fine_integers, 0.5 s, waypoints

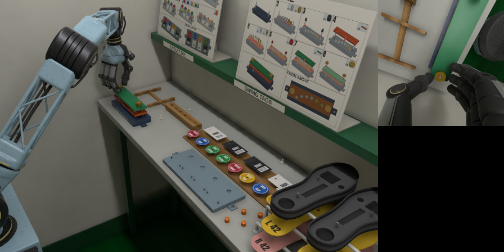R 702 396 105, 1 0 -100, -96 -28 0, 35, tips 0 -30 176, 30 28 178, 0 28 178, -30 28 178. Base. Camera 68 -1015 783, 50 70 -51, 81 -58 -1
70204,39587,10512,-25107,18862,-94,3488,0,-3020,17584,3034,2823,17793,0,2798,17797,-3034,2767,17842,0,0,0

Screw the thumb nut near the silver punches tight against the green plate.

70231,39620,10260,-25028,18970,-94,2801,0,-2520,17584,3034,2323,17793,0,2298,17797,-3034,2167,17842,4,3,0
